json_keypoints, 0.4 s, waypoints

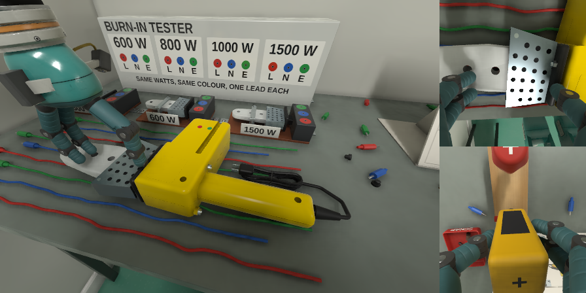R 401 -682 173, 2 4 -100, -2 100 4, 39, tips 0 -27 144, 12 30 146, -12 29 147. L 338 233 70, 1 -9 -100, -1 -100 9, 91, tips 0 55 145, 12 -53 147, -12 -52 147. Base. Head 14 40. Camera 189 20 248, 75 18 -64, 23 -97 0
{"right": {"points": [398.5, -687.1, 292.6, 401.2, -711.7, 171.5, 400.1, -652.8, 173.9], "thumb": [0.0, -26.8, 143.7], "index": [11.5, 29.6, 145.9], "middle": [-11.5, 29.1, 147.2]}, "left": {"points": [336.0, 244.0, 189.9, 336.9, 177.8, 75.5, 338.4, 288.1, 65.4], "thumb": [0.0, 55.3, 145.2], "index": [11.5, -52.6, 146.7], "middle": [-11.5, -52.5, 146.6]}, "base": [0.0, 0.0, 0.000], "head": [0.237, 0.697]}

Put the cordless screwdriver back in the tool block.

{"right": {"points": [400.4, -687.1, 290.5, 403.0, -722.0, 169.1, 401.5, -642.9, 172.1], "thumb": [0.0, -38.3, 144.6], "index": [11.5, 37.0, 145.9], "middle": [-11.5, 38.3, 146.2]}, "left": {"points": [333.5, 238.9, 175.2, 332.2, 188.4, 56.2, 333.8, 284.1, 54.1], "thumb": [0.0, 46.3, 148.2], "index": [11.5, -52.9, 146.7], "middle": [-11.5, -52.9, 146.6]}}
